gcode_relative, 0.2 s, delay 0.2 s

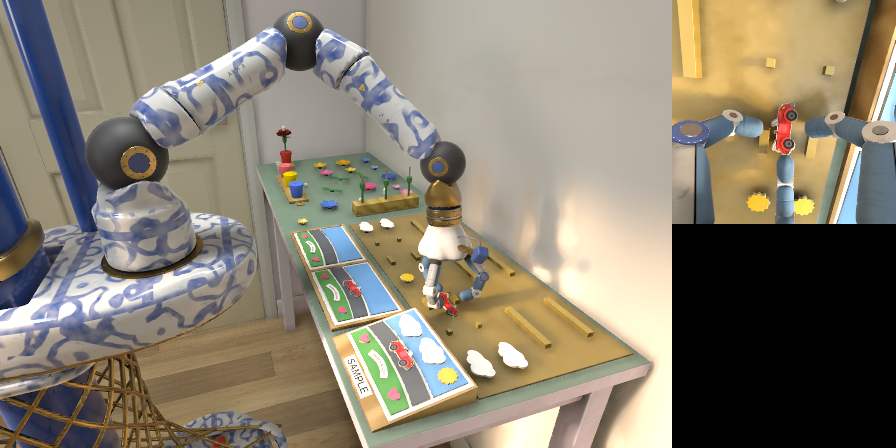R 548 -131 9, 1 -20 -98, -92 39 -9, 40, tips 0 -32 133, 27 16 133, -18 12 124. Base. Camera 190 -660 470, 25 86 -44, 96 -29 -3

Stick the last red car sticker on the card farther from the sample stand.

G91 G1 X-0.1 Y2.4 Z0.1 A0.0 B0.0 C0.0 S42.6
M100 (middle) -17.1 8.9 10.9
M100 (base) 0.0 0.2 0.1
